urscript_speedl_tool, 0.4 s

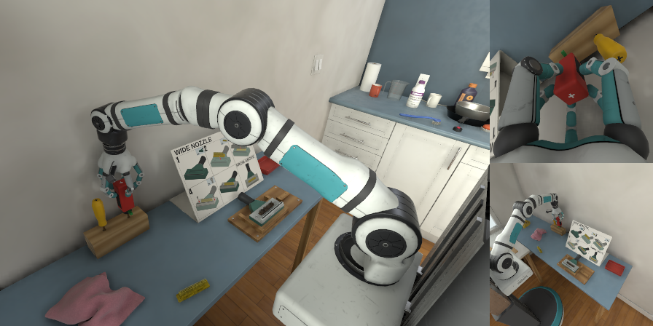R -358 548 673, -6 100 6, -75 -8 66, 52, tips 0 -34 146, 33 -11 146, 19 27 145, -20 28 146, -33 -11 146. Base. Camera 753, 4 53 85, 100 -8 0

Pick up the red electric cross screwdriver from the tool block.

speedl(in_tool([0.000, -0.006, 0.100, 0.08, 0.01, 0.00]), a=5)
rq_move(197)
set_thumb([0.000, 0.023, -0.007])
set_index([-0.029, 0.010, -0.011])
set_middle([-0.015, -0.023, -0.010])
set_ring([0.018, -0.025, -0.011])
set_little([0.029, 0.010, -0.011])
set_base([0.000, 0.000, 0.000])
